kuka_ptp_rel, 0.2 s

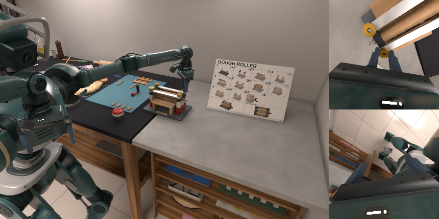R joints 153 40 -105 140 -37 77 -36, 199 -120 1133, 0 -1 -100, -84 -54 1, 110. L joints 94 49 -79 38 -100 101 -162, 553 527 1044, 0 0 -100, -49 87 0, 27. Torso joints 402. Base. Camera 637 -556 1573, -15 84 -52, 98 18 0

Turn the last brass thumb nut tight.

R: PTP_REL {A1 0.01, A2 -0.05, A3 0.03, A4 -0.01, A5 0.03, A6 -0.01, A7 0.03}
L: PTP_REL {A1 -0.04, A2 0.14, A3 0.03, A4 0.26, A5 0.03, A6 -0.09, A7 -0.62}
L: GRIP(0.5)
